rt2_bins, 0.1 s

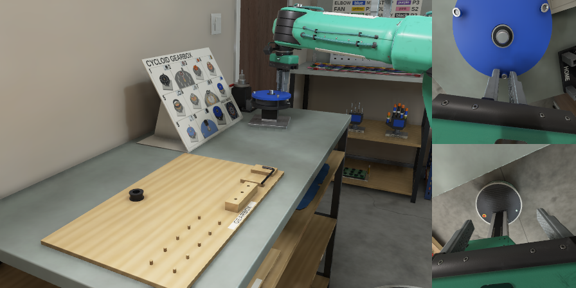R 347 -140 377, 0 1 -100, 0 -100 -1, 110. L 666 -135 126, 0 0 -100, 94 -35 0, 16. Base. Camera -23 1126 403, 59 -74 -33, -78 -62 0

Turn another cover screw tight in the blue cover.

0 128 128 128 128 128 128 0 128 128 128 128 128 173 217 128 128 128
